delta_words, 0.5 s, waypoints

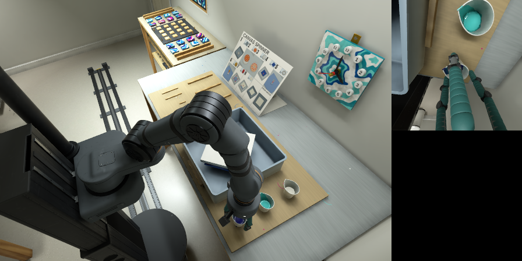R 88 848 267, 0 100 0, 100 0 -7, 68. Base. Camera 1737, -7 77 63, 100 9 0

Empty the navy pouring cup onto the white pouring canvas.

R right 0 close 20 B500500500
